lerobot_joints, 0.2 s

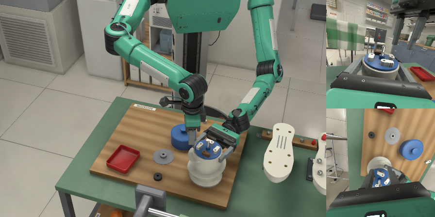R joints 89 22 -91 59 -89 88 -47, 759 -172 206, 0 1 -100, -99 11 1, 40. L joints 40 4 -45 66 96 -10 113, 778 -112 142, 68 -73 0, -73 -68 0, 99. Torso joints 655. Base. Camera 1753 -401 1184, -76 10 -64, 14 99 -1
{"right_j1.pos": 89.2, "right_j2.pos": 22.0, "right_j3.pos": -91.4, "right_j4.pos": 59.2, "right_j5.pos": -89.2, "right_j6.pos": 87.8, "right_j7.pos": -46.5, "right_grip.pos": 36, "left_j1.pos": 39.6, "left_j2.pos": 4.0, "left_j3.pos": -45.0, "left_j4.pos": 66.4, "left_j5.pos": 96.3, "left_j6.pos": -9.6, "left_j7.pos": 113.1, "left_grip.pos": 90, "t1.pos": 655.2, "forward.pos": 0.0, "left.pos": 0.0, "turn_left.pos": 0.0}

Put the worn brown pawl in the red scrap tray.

{"right_j1.pos": 90.1, "right_j2.pos": 12.7, "right_j3.pos": -91.2, "right_j4.pos": 44.9, "right_j5.pos": -89.3, "right_j6.pos": 88.7, "right_j7.pos": -26.5, "right_grip.pos": 36, "left_j1.pos": 39.9, "left_j2.pos": 4.1, "left_j3.pos": -45.4, "left_j4.pos": 66.1, "left_j5.pos": 96.2, "left_j6.pos": -9.7, "left_j7.pos": 113.6, "left_grip.pos": 73, "t1.pos": 655.0, "forward.pos": 0.0, "left.pos": 0.0, "turn_left.pos": 0.0}
